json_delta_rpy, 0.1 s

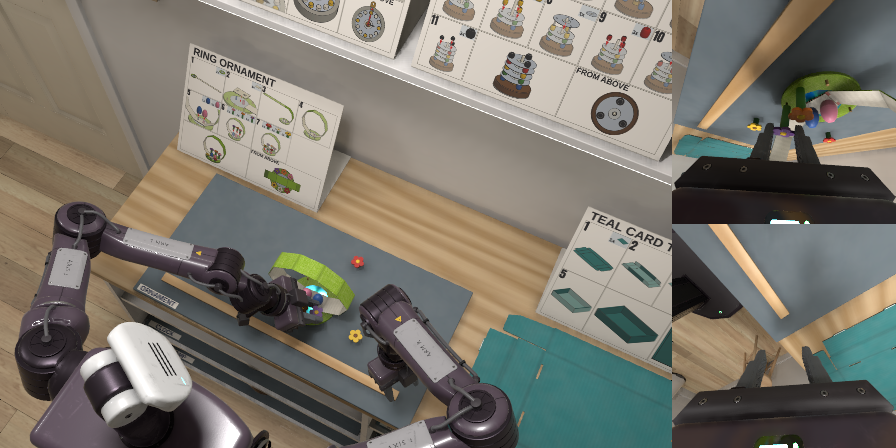R 396 -278 927, -13 -22 -97, 87 -50 0, 50. L 479 -29 873, 39 -48 -79, 77 64 0, 29. Base. Camera -43 -370 2398, 43 23 -87, 46 -89 -1

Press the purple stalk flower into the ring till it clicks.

{"left": {"position": {"x": 0.1, "y": -0.3, "z": -0.6}, "grip": 0.00}}
